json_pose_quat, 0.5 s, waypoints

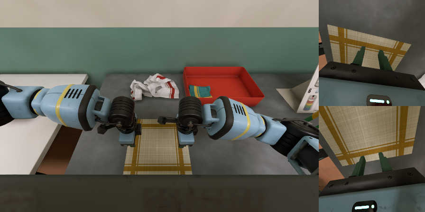R 370 -91 57, 0 0 -100, 100 1 0, 40. L 373 113 56, 1 1 -100, 100 0 1, 39. Base. Head 0 52. Camera 160 0 563, 62 0 -79, 0 -100 0
{"right": {"position": [0.370, -0.091, 0.057], "rotation": [0.001, -0.702, -0.712, 0.002], "gripper": 0.040}, "left": {"position": [0.373, 0.113, 0.056], "rotation": [0.001, -0.706, -0.708, -0.004], "gripper": 0.039}, "base": [0.000, 0.000, 0.000], "head": [0.001, 0.906]}

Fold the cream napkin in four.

{"right": {"position": [0.372, -0.091, 0.028]}, "left": {"position": [0.368, 0.111, 0.026], "rotation": [0.005, -0.709, -0.705, -0.004]}}
